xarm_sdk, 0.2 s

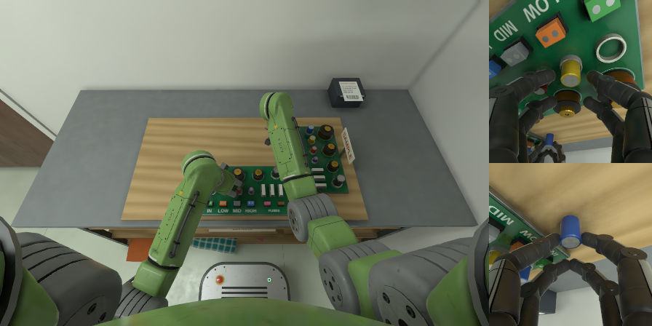R 635 -145 51, 37 -23 -90, 52 86 0, 20, tips 18 -17 146, 18 19 146, -18 4 147, -18 -7 146. L 409 57 52, 29 -17 -94, 50 87 0, 35, tips 18 25 146, 18 -25 146, -18 -25 147, -18 25 146. Base. Head 0 60. Camera 99 0 738, 50 0 -87, 0 -100 0
right.set_servo_cartesian([635.3, -145.4, 51.1, -179.8, 25.8, 148.9])
right.set_gripper_position(135)
right.move_thumb(18.5, -17.4, 146.1)
right.move_index(18.4, 18.7, 146.4)
right.move_middle(-18.4, 4.1, 146.7)
right.move_ring(-18.4, -7.3, 146.4)
left.set_servo_cartesian([409.2, 57.1, 52.1, 179.9, 19.8, 150.0])
left.set_gripper_position(234)
left.move_thumb(18.0, 25.4, 146.5)
left.move_index(18.4, -25.4, 146.3)
left.move_middle(-18.4, -24.7, 146.6)
left.move_ring(-18.4, 24.7, 146.4)
base.move(0.0, 0.0, 0.0)
head.move(0.1, 60.1)

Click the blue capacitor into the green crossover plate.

right.set_servo_cartesian([635.2, -145.2, 52.3, -179.8, 25.8, 148.9])
right.set_gripper_position(29)
right.move_thumb(18.5, 2.6, 138.1)
right.move_index(18.4, -9.3, 133.4)
right.move_middle(-18.4, -23.9, 129.7)
right.move_ring(-18.4, 20.7, 130.4)
left.set_servo_cartesian([411.1, 56.3, 61.6, 179.9, 19.8, 150.0])
left.move_thumb(18.1, 25.6, 146.3)
left.move_index(18.4, -25.3, 146.3)
left.move_middle(-18.4, -24.8, 146.5)
left.move_ring(-18.4, 24.8, 146.4)
